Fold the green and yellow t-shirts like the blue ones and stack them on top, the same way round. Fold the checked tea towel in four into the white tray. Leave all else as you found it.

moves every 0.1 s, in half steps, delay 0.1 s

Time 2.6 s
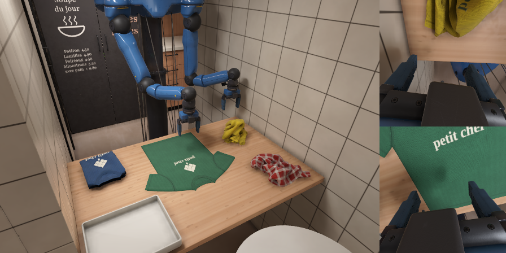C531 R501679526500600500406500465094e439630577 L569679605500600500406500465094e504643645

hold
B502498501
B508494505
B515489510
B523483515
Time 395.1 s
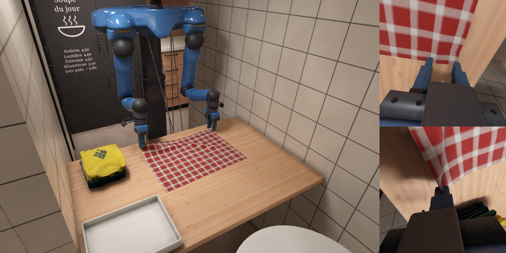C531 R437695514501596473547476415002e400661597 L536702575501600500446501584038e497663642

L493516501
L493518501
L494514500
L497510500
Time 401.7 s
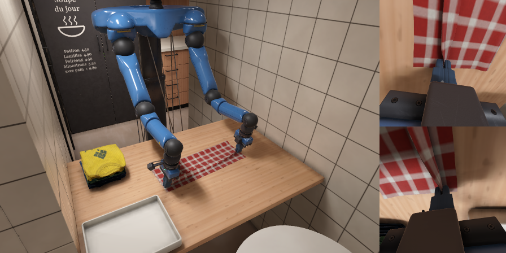C531 R476704451483598506552515416002e446640517 L571703520488597521448476582003e536647576

hold
L500500500
L500500500500500500537
L501500499499500499500
L503500497496500496500
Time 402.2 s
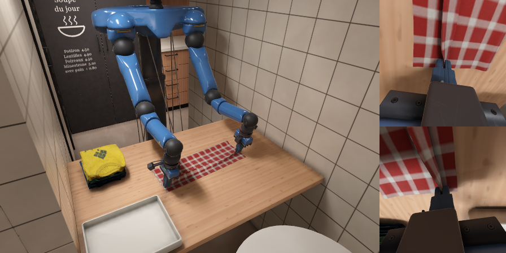C531 R476704451483598506552515416002e446640517 L571703520488597521448476582003e536647577

L503500494493500496500
L504498493490500496500
L506498492490500496500
L507498490492500494500
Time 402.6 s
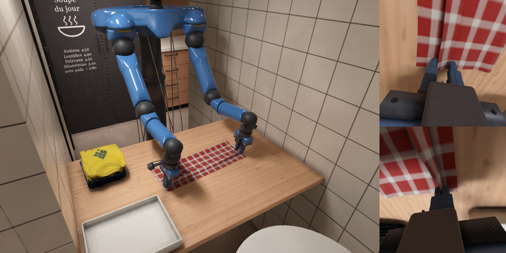C531 R476704452483598506552515416002e446640517 L572703519492599515447483583037e535649579

L509498486492500494500
L509500483493500496500
L510500482493500496500
L513500479492500497500
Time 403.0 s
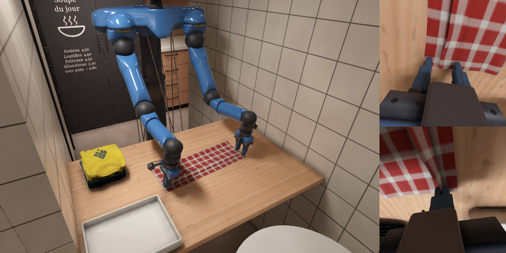C531 R476704451483598506552515416002e446640517 L574703516495599509447490584040e535649578

L516500476492500497500
L516500476493500496500
L515500478493500496500
L513500479493500496500
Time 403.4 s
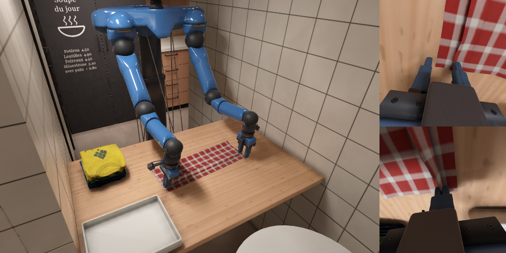C531 R476704451483598506552515416002e446640517 L577704511498600504446496584040e537647576

L513498482493500496500
L512494486493500496500
L513486490490500496500
L516476493490500496500
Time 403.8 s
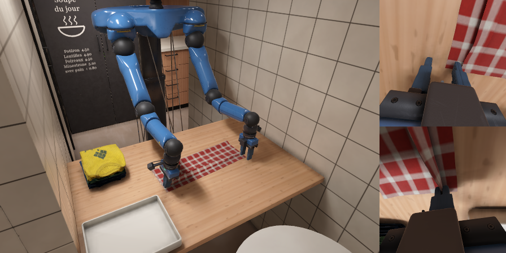C531 R476704451483598506552515416002e446640517 L580703507501600498446502584040e537647576

L517470495492500494500
L516470496493500496500
L511476497494500497500
L507482499496500499500
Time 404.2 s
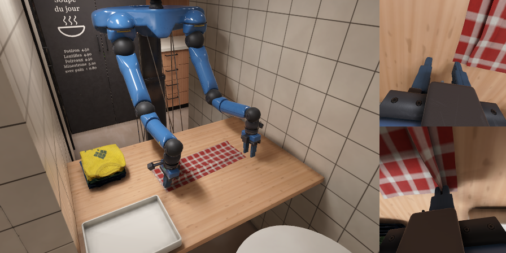C531 R476704452483598506552515416002e446640517 L583697506505600492447509584040e538647577

L503490500
hold
hold
hold
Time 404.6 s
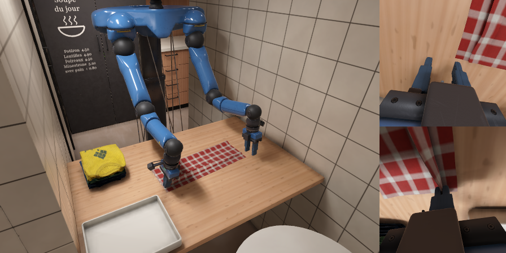C531 R476704451483598506552515416002e446640517 L584695505505599491447511584040e538647577

L489498497499498501460
L472496494496494504500
L451492489493492507500
L432490485491488511500
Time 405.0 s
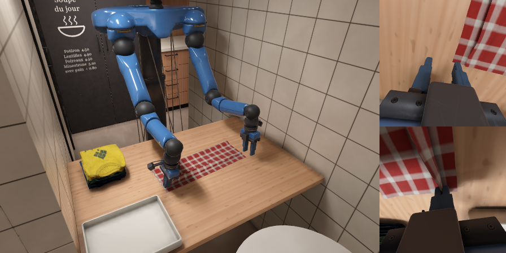C531 R476704451483598506552515416002e446640517 L578694504503599488443512581035e535649579

L417488480491486514500
L407488478490484515500
L403488474488484517500
L403490474488486517500
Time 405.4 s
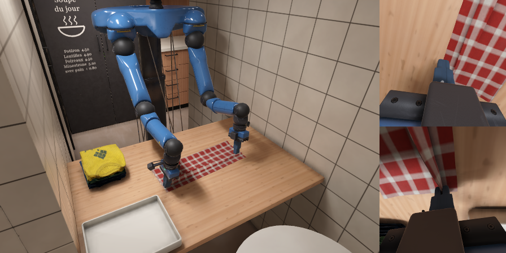C531 R476704451483598506552515416002e446640517 L558692499494598480433511573000e528653581

L403490471488486517500
L404492470491488517500
L407496470491490517500
L413500470491492517500
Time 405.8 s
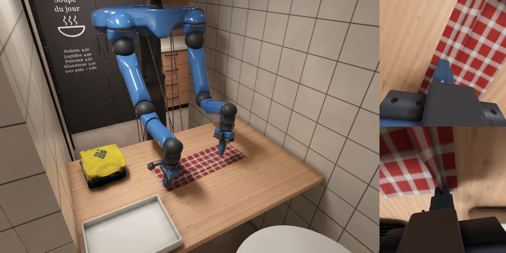C531 R476704451483598506552515416002e446640517 L537690493484595472425507566000e522655583

R500500500501500499500 L413502467493492518500
R500498500501500496500 L409504463494494520500
R500498500503500494500 L406506463495494521500
R500500500504500493500 L406508463494494523500
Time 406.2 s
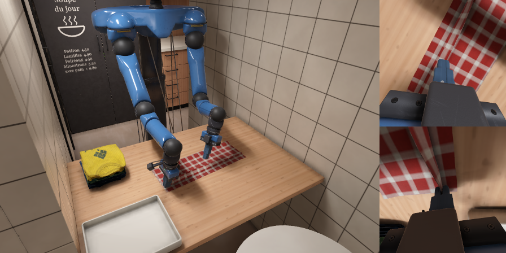C531 R476704452485599508553514416002e445640516 L517691485472590467421499561000e517655581

R499500499504500493500 L410510461494496523500
R499500499504500493500 L414512463494496520500
R500498500506502492500 L421512467497496517500
R500498500506502492500 L431512469497498514500
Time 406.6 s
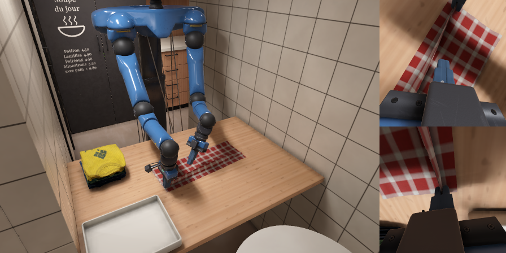C531 R476704451491599511553514417002e443639515 L498694477461584463420489559000e513653578

R500500500504500493500 L447512473496498510500
R500500500503500494500 L459516481497498506500
R501498501501500496500 L469518485500500503500
L478520485
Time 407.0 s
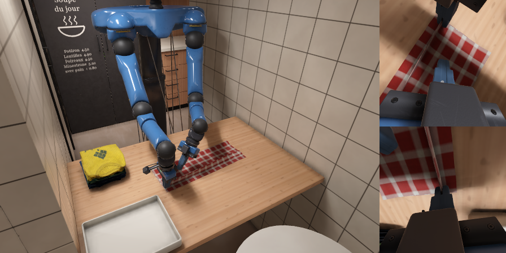C531 R476703451496599514554514417002e442639514 L488698472457581461420485558000e510652575

L483522486
L486524488
L490518493
R499500501 L494512494
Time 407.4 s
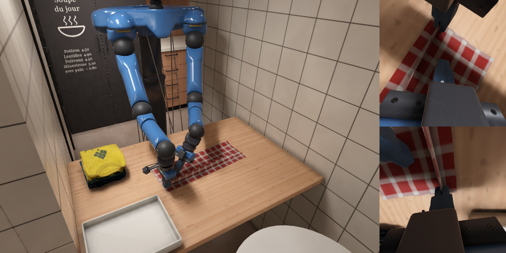C531 R476704451496599514554514417002e442639514 L485703469457581461420485558000e509650572

hold
hold
hold
hold
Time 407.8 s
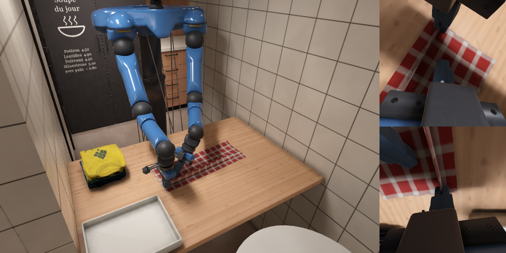C531 R476704451496599514554514417002e442640515 L484703469457581461420485558000e509649571

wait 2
L503500497
L509500492
L516500485
L522498482
L523498483
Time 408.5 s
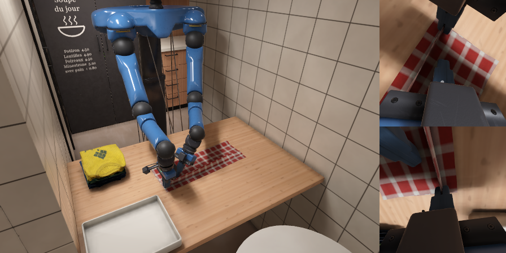C531 R476704451496599514554514417002e442640515 L487703466457581461420485558000e510647568

L521498488
L520498495
L520500503501500499500
L522500512506500494500
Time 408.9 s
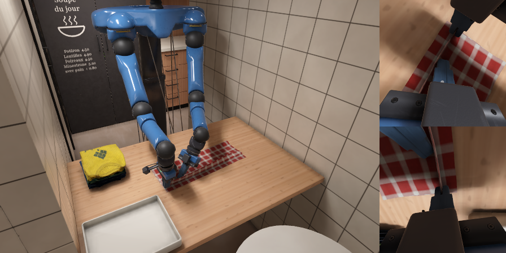C531 R476704451496599514554514417002e442640515 L492703464457581461420485558000e512645566

L528500518510500490500
L535500522513500488500
L541500525516500485500
L543500528519500482500
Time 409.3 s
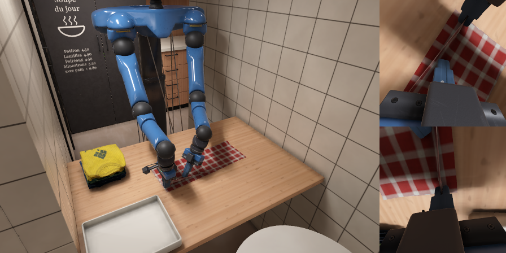C531 R476704451496599514554514417002e442640515 L499703468463587468419487557000e513645566

L543500528519502482500
L546500528519502482500
L546500528517500483500
L543500528516500485500
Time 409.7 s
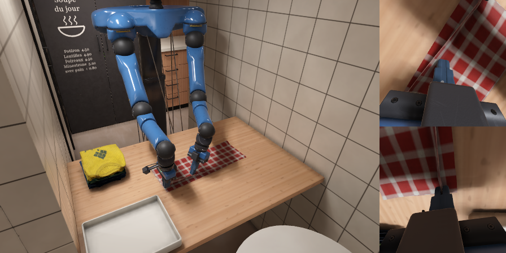C531 R476704451496599514554514417002e442639515 L509704475476595481418490556000e514644565

L542500529516500485500
L543500531514500483500
L545500529513500485500
L546500531513500485500
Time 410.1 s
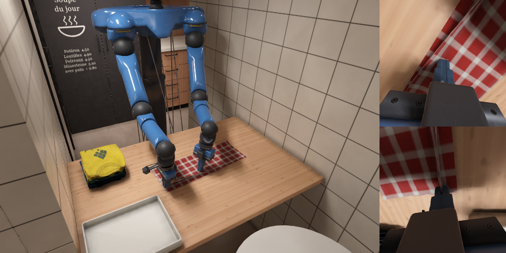C531 R476704451496599514554514417002e442640515 L518704481487599492417494555000e516644565

L545500532513500485500
L545500532513502485500
L547500532512502486500
L549500533510500490500
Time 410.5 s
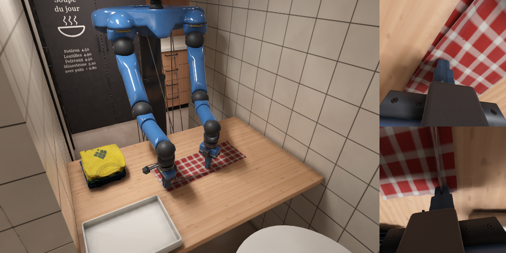C531 R476704451496599514554514417002e442639515 L529704488498600502417498555000e517645566

L547500535509500492500
L549498533506500492500
L550500535506500492500
L550500538506500492500
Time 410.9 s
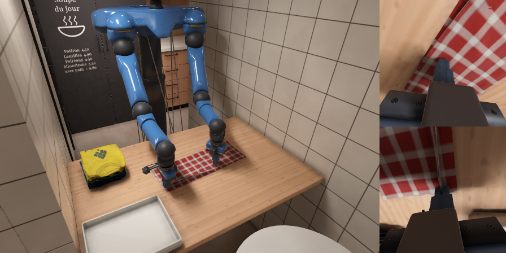C531 R476704451496599514554514417002e442639514 L540704495505600507417500555000e520647570

L550498538504500493500
L552500536504500496500
L552500536504500496500
L552500536
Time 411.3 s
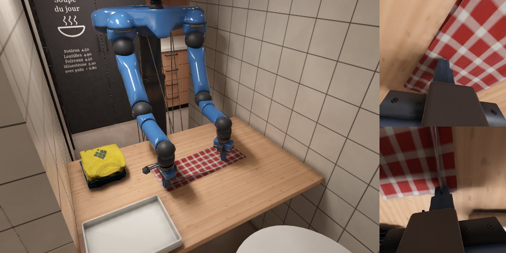C531 R476704451496599514554514417002e442639515 L551704503509599511417502555000e523650574

L553500535
L557498536
L561498538500502500500
L563500539
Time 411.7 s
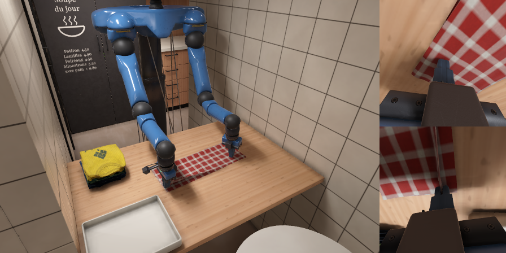C531 R476704451496599514554514417002e442640515 L563704511510599511417502556000e528652579

L561498538501504499500
L556498535
L549500531500502500500
L535500522
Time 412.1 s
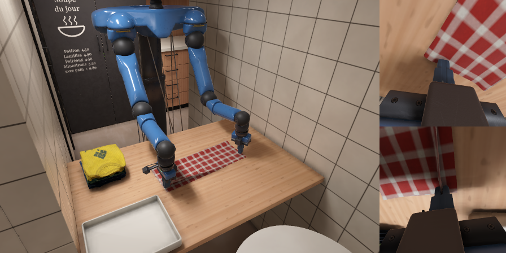C531 R476704451496599514554514417002e442640515 L577704519510599511418502557000e532652582

L522498515
L510498507
hold
hold
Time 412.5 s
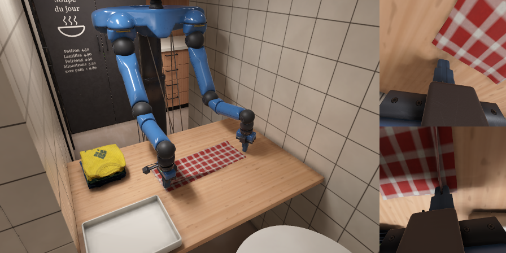C531 R476704451496599514554514417002e442640515 L581704522510599511418502558000e533652583

R500500500499500499528 L501494501
R501500499496500499500 L503490503
R501498499494500500500 L506482506
R501498499492500500500 L505476509
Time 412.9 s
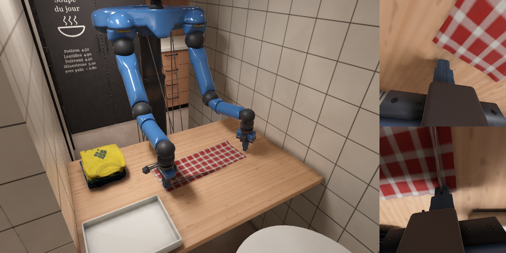C531 R476703451496599511554511416004e442641516 L581701523510599511418502558000e533652583

R500500497492500500500 L507470510
R501500496492500500500 L507468510
R506498492493500498500 L504468510499502499500
R507500490494500497500 L503468511497502497500
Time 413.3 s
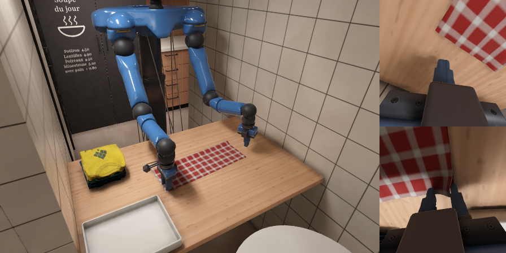C531 R477703450497600505554506416030e441643518 L583695525511599510419503558000e534653584

R509500486494500497500 L500468514492500497500
R509500483494500497500 L497466520486498497500
R509498483494500497500 L492462527477498497500
R509496486493500496500 L487458532473500498500
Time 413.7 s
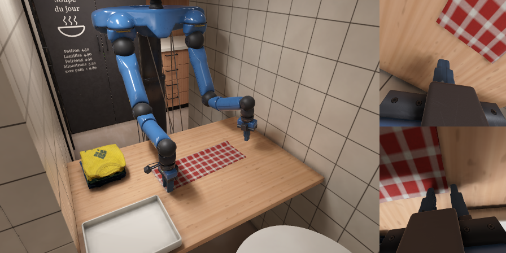C531 R479704446499600501554501416030e442641517 L582687529513599499419511557000e531656591

R506496492493500496500 L484458538472500499500
R503496494493500496500 L484460538472498502500
R503490497493504496500 L484462538473498504500
R504484501493510496500 L484464538474500505500
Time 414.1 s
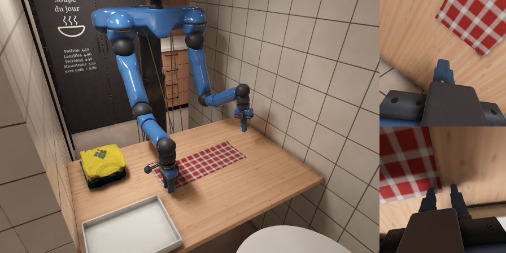C531 R480702445502600495553495415030e441643518 L579678537512597478418522553000e526661602

R506476503492516494500 L484466538474500505500
R506468503492518491500 L482466536474498505500
R507464504492520491500 L482468534474498505500
R506464503493522493500 L485474531479498504500
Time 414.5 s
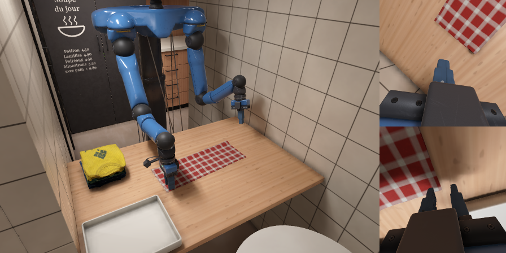C531 R481696445507599488540487410030e440647522 L575670545509591459417529547000e521664612

R506472503496518496500 L490482521483500502500
R504480501497510497500 L494488511489500500500
R503490500499504499500 L497494506494500500500
hold
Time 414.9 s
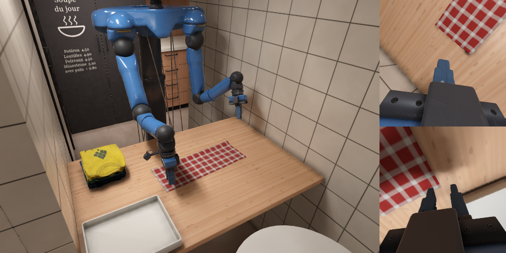C531 R482691446508599485532483407030e439648524 L573667549508587451416533544000e518665616

R500500500
hold
R500500503500502500518 L500500500
R505500509499506499500
R512498516499510496500
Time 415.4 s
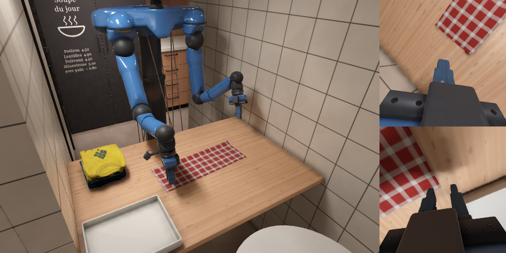C531 R482691446508599485530483406030e439648524 L573667549508587451416533544000e518665616

R519500526502518493500
R526500536502526490500
R529500542500528489500
R532500544500530489500
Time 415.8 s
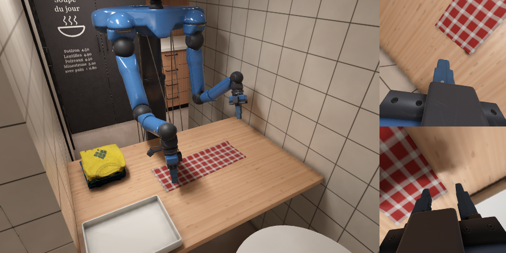C531 R487691453512598484514482403048e439651530 L573668548508587451416533544000e518665616

R530498543500530489500
R530498543502530490500
R530500543502530490500
R530500543500530489500
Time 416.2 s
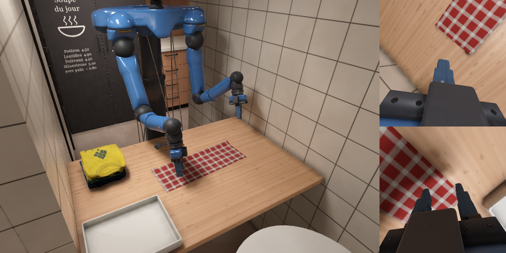C531 R494691462515597481490482402048e439655537 L573667549508587451416533544000e518665616

R530500543500530489500
R530500543502528490500
R530500543503528489500
R530500543503530489500
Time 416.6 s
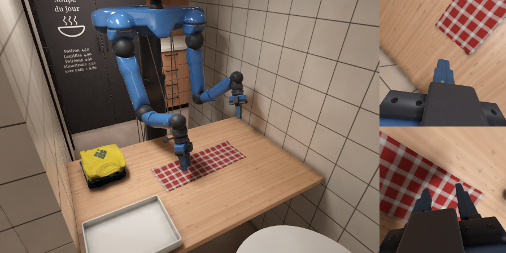C531 R501691472519596477467484407048e439657543 L573667549508587451416533544000e518665616

R530500543502530490500
R530500543502530490500
R530500543502530490500
R529500542503530492500
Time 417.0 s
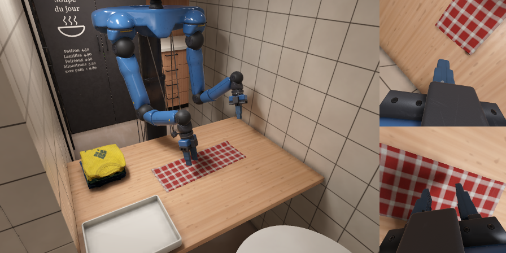C531 R508691481520594474445489417048e439659549 L573667549508587451416533544000e518665616

R525504537504528493500
R521508533503524494500
R521514533503524494500
R519520531504524493500
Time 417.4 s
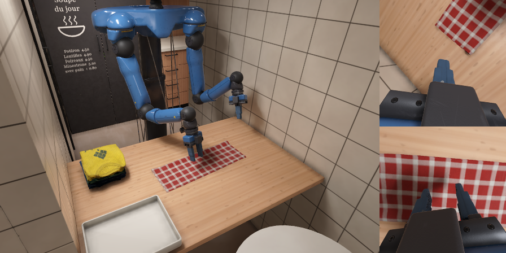C531 R513693489520594472429494430048e440660552 L573668549508587451416533544000e518665616

R516524529506522494500
R515526524504518496500
R514526520501514496500
R508524514503512497500
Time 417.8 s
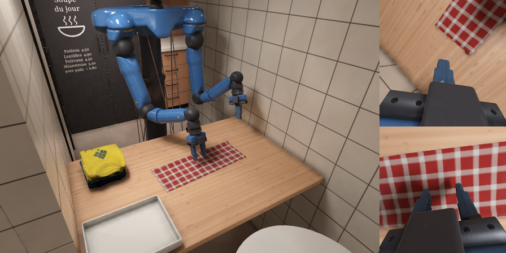C531 R517698495519594472418499442048e440660555 L573667549508587451416533544000e518665616

R504520507
R500518503500502500500
R499516501
R501514499
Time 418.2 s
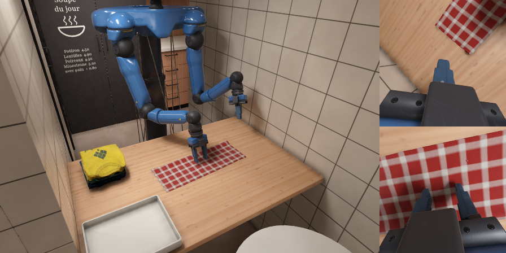C531 R518703497518594472416500446048e440660555 L573667549508587451416533544000e518665616

R501514499
R500512497
R499508499
R499506499
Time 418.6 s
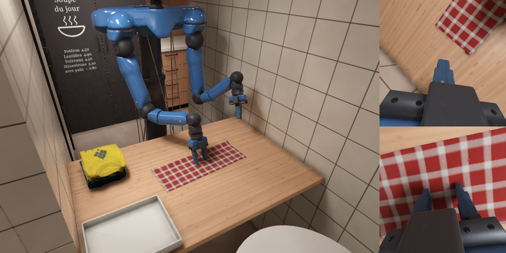C531 R518706496518594471416500446048e440660555 L573667549508587451416533544000e518665616

hold
hold
hold
R500504500500500500490
R500506500500500500490
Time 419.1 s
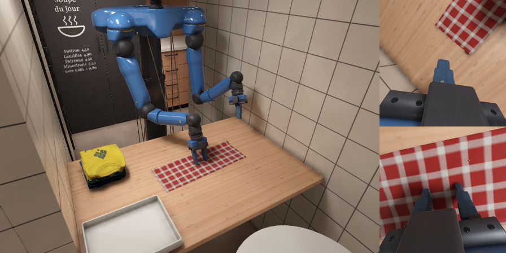C531 R518706496519594471416500446048e440660555 L573667549508587451416533544000e518665616

R500506500500500500490
R499506501500500500490
R499506501500500500490
R497506500501500501490
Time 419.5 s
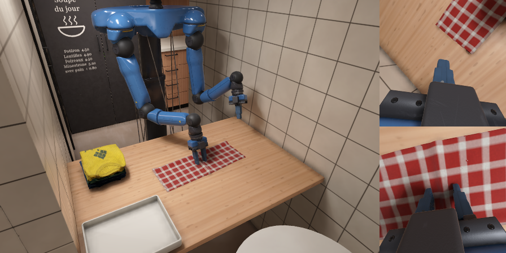C531 R518706496519594471416500446038e440660555 L573667549508587451416533544000e518665616

R497506500501500501490
R500506500500500500490
R500506500500500500490
R500506500500500500490
hold
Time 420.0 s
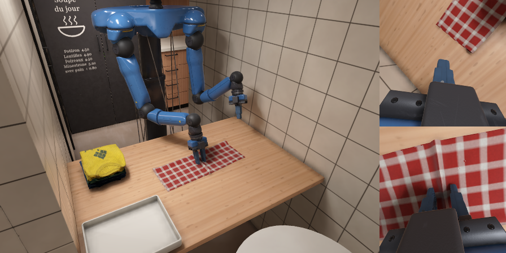C531 R518706496519594471416500446029e440660555 L573667549508587451416533544000e518665616

hold
R499506501501500501490
R499506501501500501490
R499506501500500500495
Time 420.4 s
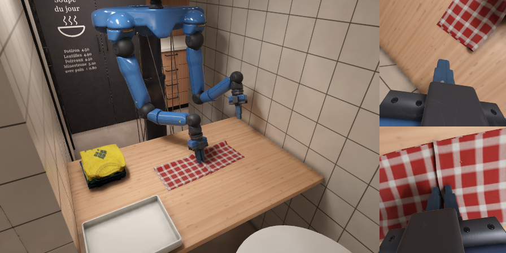C531 R518706496519594471416500446011e440660555 L573667549508587451416533544000e518665616

R497506500500500500494
R497506500501500501495
hold
R500506500500500500495
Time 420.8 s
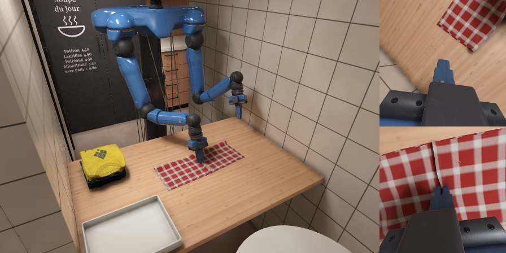C531 R518706496519594471416500446002e440660555 L573667549508587451416533544000e518665616

hold
hold
hold
hold
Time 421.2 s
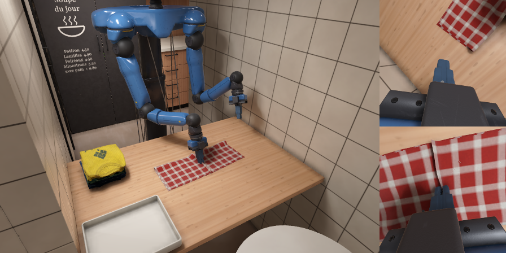C531 R518706496519594471416500446002e440660555 L573667549508587451416533544000e518665616

hold
R500506500501500501536
hold
R500504500
hold
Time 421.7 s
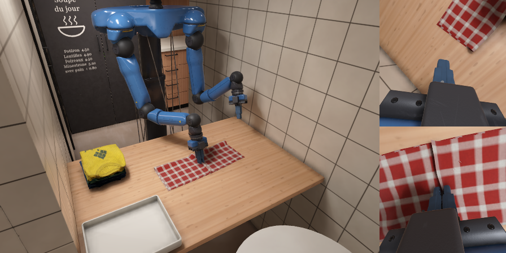C531 R518706496518594472416500446021e440660555 L573667549508587451416533544000e518665616

R499504501
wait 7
L500500500
hold
hold
R499498501500500500519 L503494503499498499500
